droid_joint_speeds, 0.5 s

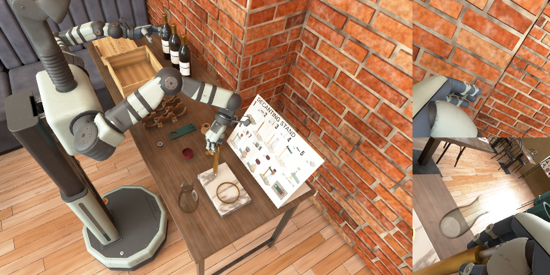R joints 118 -7 -34 69 -69 -79 -152, 473 -285 237, 2 -2 -100, -96 -30 -1, 14, tips 13 23 105, 20 50 106, 5 50 105, -9 36 47. L joints 142 103 51 130 23 5 -7, 485 272 421, 44 -88 -18, -90 -44 -2, 81, tips 13 10 103, 18 -89 104, 3 -89 105, -11 -90 102. Torso joints 823. Base. Camera 120 -833 1112, 31 54 -78, 88 -48 1

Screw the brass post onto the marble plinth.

[-0.05, 0.00, -0.02, -0.03, 0.01, 0.04, -0.01, 1.00, 0.000, 0.000, 0.000, 0.000, 0.000, 0.000, 0.000, 0.000, 0.000, 0.000, 0.000, 0.000, 0.00, 0.00, 0.00, 0.00, 0.00, 0.00, 0.00, 0.00, 0.000, 0.000, 0.000, 0.000, 0.000, 0.000, 0.000, 0.000, 0.000, 0.000, 0.000, 0.000, 0.000, 0.000, 0.000, 0.000]
